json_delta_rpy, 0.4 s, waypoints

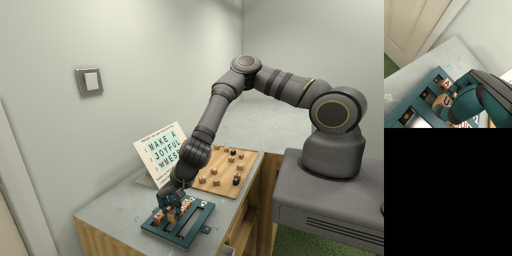R 425 240 49, -12 0 -99, 99 0 -12, 11, tips 14 23 104, 13 55 105, 6 38 52. Base. Camera 126 595 452, 49 -81 -31, -87 -49 -7

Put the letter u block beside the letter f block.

{"arm": {"position": {"x": 0.7, "y": -2.9, "z": -4.4}, "rotation": {"roll": 0.2, "pitch": -0.2, "yaw": 0.2}, "grip": 0.00, "thumb": {"thumb_x": 0.9, "thumb_y": 9.6, "thumb_z": -2.6}, "index": {"index_x": 1.4, "index_y": -9.0, "index_z": -2.3}, "middle": {"middle_x": 0.0, "middle_y": 0.0, "middle_z": -0.1}}, "base": {"forward": -0.1, "left": 0.1, "turn_left": 0.0}}
